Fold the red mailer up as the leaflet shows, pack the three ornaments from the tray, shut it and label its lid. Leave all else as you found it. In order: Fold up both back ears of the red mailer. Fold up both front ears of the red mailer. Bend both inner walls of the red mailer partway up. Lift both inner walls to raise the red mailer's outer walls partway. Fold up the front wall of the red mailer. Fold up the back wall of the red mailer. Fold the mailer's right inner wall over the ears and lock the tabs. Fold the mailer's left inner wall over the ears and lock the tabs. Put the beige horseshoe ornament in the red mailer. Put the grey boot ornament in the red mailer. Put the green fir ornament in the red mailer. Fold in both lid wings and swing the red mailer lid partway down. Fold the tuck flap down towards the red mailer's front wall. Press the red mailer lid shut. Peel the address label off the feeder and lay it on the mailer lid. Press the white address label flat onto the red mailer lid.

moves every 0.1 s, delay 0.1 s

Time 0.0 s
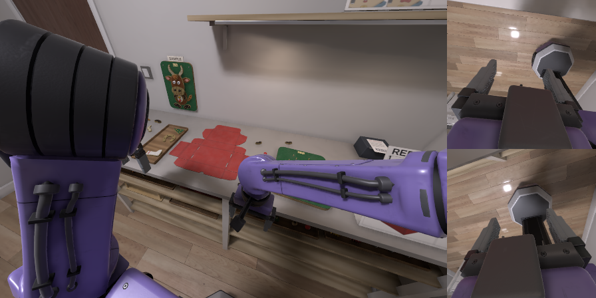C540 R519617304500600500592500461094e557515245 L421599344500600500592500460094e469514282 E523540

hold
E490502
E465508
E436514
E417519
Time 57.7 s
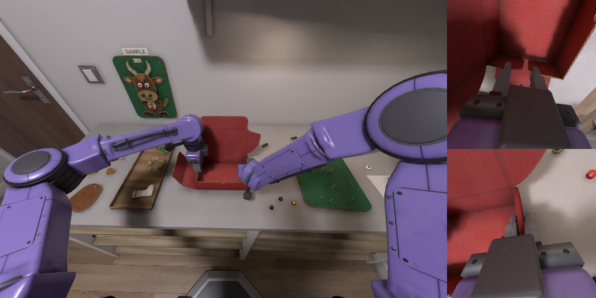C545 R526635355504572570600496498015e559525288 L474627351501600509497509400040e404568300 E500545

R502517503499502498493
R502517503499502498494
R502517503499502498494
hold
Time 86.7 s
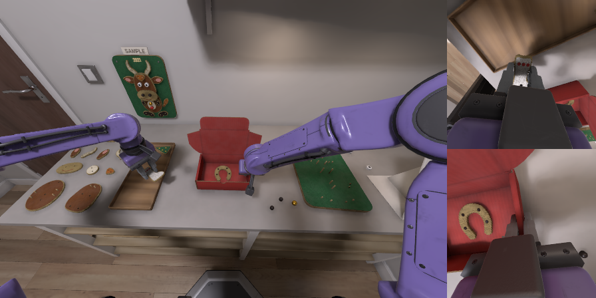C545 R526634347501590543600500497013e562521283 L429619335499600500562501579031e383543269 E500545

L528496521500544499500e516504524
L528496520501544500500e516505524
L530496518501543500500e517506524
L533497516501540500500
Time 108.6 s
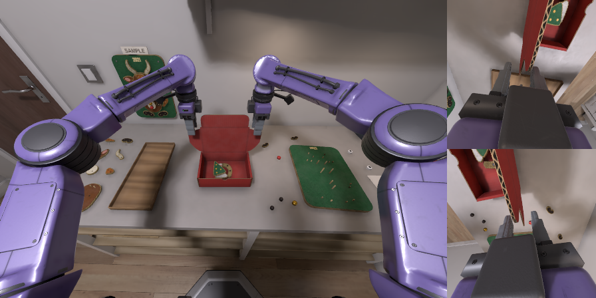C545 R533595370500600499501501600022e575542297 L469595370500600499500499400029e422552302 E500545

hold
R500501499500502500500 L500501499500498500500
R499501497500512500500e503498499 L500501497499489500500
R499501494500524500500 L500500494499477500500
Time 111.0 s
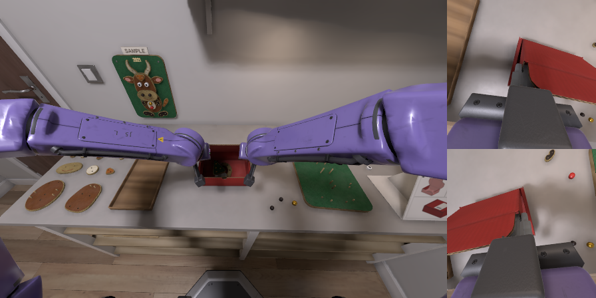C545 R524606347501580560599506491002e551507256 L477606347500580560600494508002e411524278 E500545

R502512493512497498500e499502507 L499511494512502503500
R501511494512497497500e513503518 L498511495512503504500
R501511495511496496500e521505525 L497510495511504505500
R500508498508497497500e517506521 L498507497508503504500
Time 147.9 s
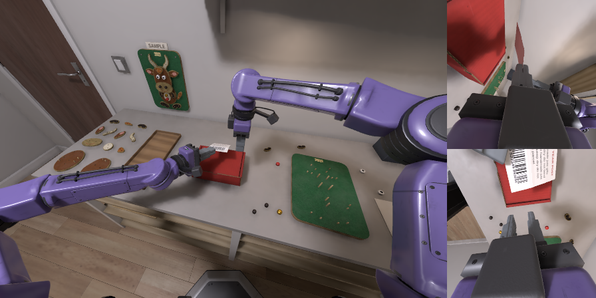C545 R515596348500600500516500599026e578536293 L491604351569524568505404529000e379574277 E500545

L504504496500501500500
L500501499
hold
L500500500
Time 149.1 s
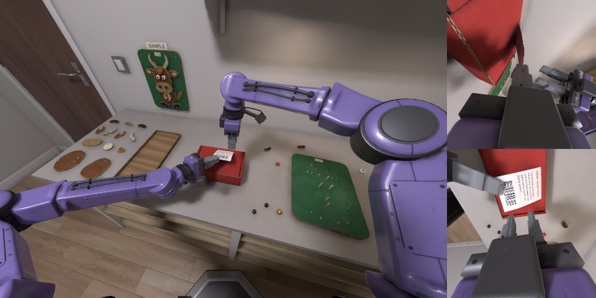C545 R508600355500600499518501598026e567540298 L493612349570524567506404528000e380580279 E500545

R483530516 L499516493
R490535510 L499515495
R495538504e498519508 L500512497
R499535501 L500507498
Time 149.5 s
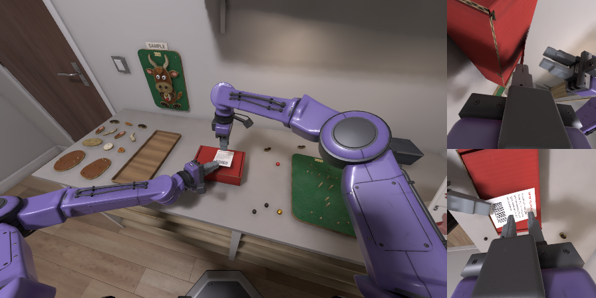C545 R501610362500600499521500598026e557548302 L493618347570524567506404528000e380584278 E500545

R500529499 L501503499
R501520500
R500514500
R500509500500501500500
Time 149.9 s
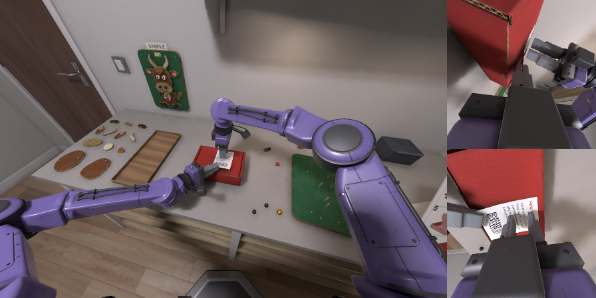C545 R500622363500600500521500598026e558553304 L493621346570524567506404528000e380585278 E500545

R500506499
hold
R500505500
hold
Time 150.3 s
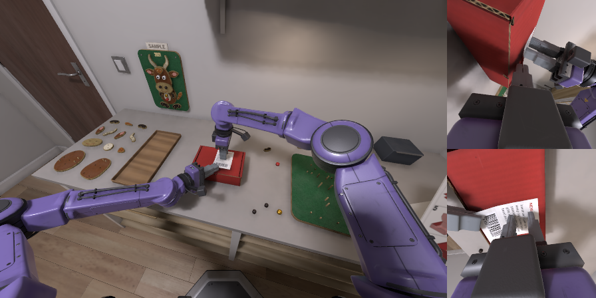C545 R500625363500600500521500598026e558554304 L493622346570525567506405529000e380585278 E500545

L500498500501500500500
hold
hold
L500498500501500500513
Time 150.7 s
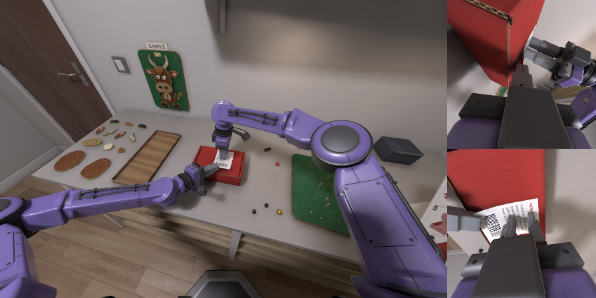C545 R500625363500600499521501598026e558554304 L493621346570525567507405529000e380585278 E500545

L500497499
L498496494
L495496488
L485492483
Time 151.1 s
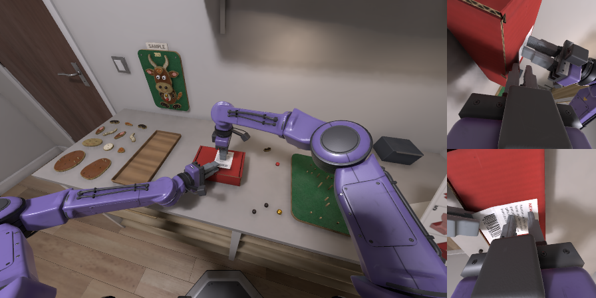C545 R500625363500600500521500598026e558554304 L493621346570525567507404528014e380585278 E500545

R500502500500500500500 L475488484
R500499500 L465485493
R500494499 L459485503
R499489495 L456485510
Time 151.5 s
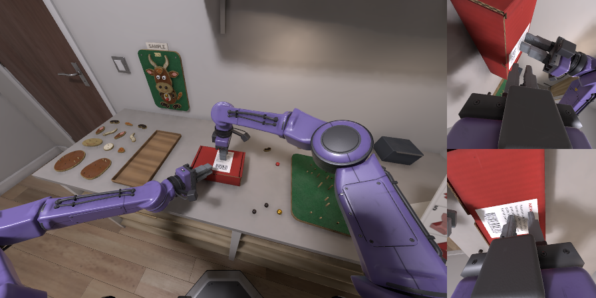C545 R500625363500600500521500598026e558554304 L487617341570525567507404528014e373582269 E500545

R498485488 L456486512
R497488482 L461487513498499500500
R496492478e505490497 L467487514497498501500e495487482
R495498478e508491496 L473487515496497502540e497483489
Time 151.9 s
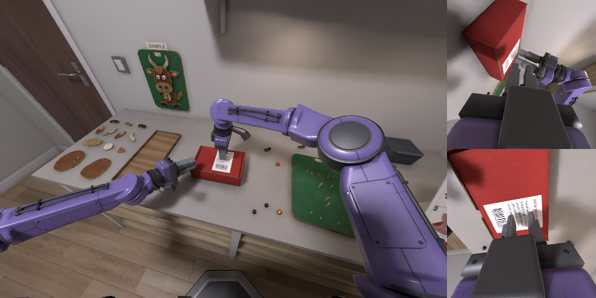C545 R500621360500600500521500598026e560550303 L471612344570525567507404528014e368577255 E500545

R496503483e506495498 L476488516495497502540e500478495
R498506488 L479487516494497502540e503467500
R499510491 L480487516493497503528e508453504
R499511494 L477486520492496504500e521426510
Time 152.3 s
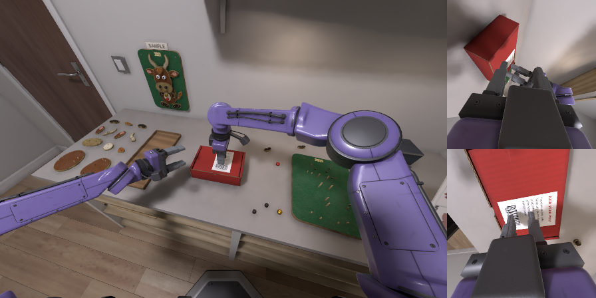C545 R498621353500600500521500598026e562547302 L460607350567531568508407535055e368569253 E500545

R500511497 L470484524491494505500e541400512
R500510499 L468483524491493505500e552403510
R500507500 L471484520493494504500
R500504500 L482490512495496502500
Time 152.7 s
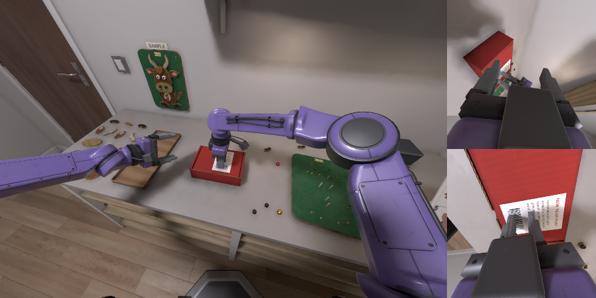C545 R498625351500600500521500598026e562548302 L451601357561541568510411545080e380538257 E500545

hold
R500500499 L498500502
R500495499
R501482499
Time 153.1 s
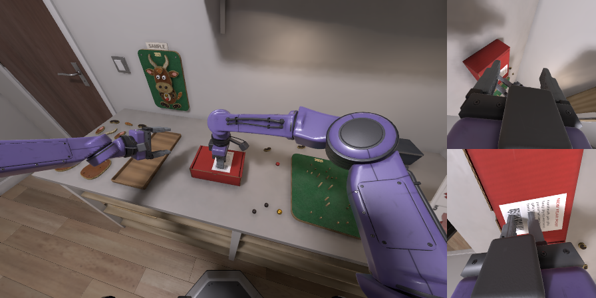C545 R498625352500600501521499598026e562548302 L446599361558545568510413549080e388529258 E500545

R502466500
R508456499500502500500
R515456497500504500540e514480489
R524459496500506500540e521480488
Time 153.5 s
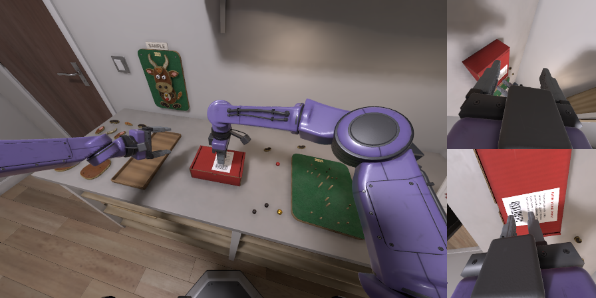C545 R499615351500600500522500598026e563543300 L446599361558545568510413549080e388529258 E500545

R529463495500507500540e524481486
R532464494499508500518e525481484
R532465493499509500500e524483484
R529469494499507500500 L500500500
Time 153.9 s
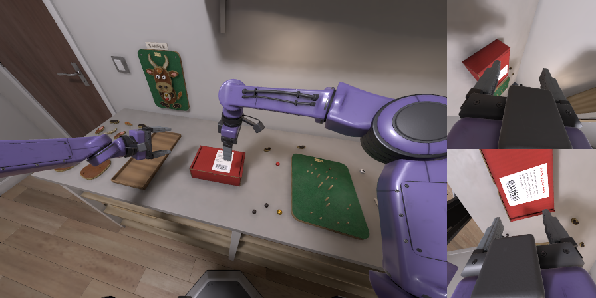C545 R508601349500600501530500595080e571536295 L446599361558545568510413549080e388529257 E500545

R523476496500506499500
R515486498
R507493500
hold
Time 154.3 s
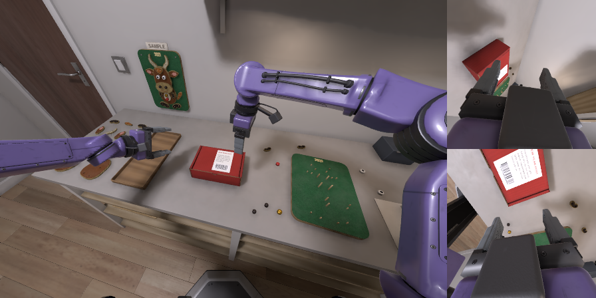C545 R517592348500600501537500593080e578532290 L446599361558545568510413549080e387529258 E500545

hold
hold
hold
hold
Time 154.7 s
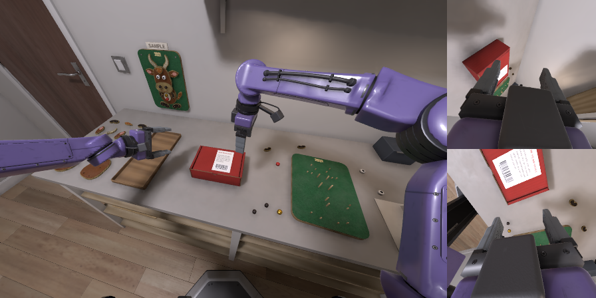C545 R518591348500600500538500593080e578531290 L446599361558545568510413549080e388529258 E500545

hold
hold
hold
hold
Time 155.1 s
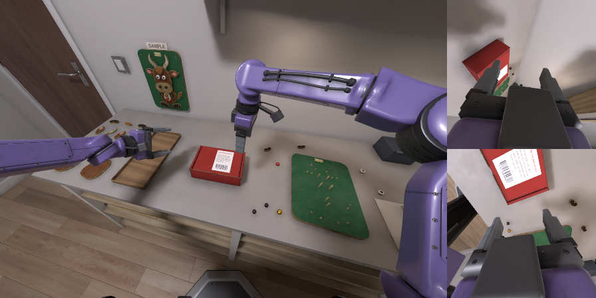C545 R518591348500600500538500593080e578532290 L446599361558545568510413549080e387529258 E500545

hold
hold
hold
hold
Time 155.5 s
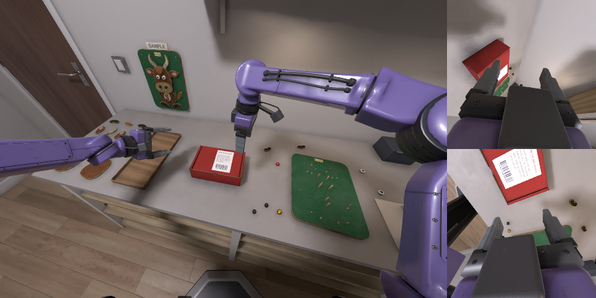C545 R518591348500600500538500593080e578532290 L446599361558545568510413549080e387529258 E500545

done
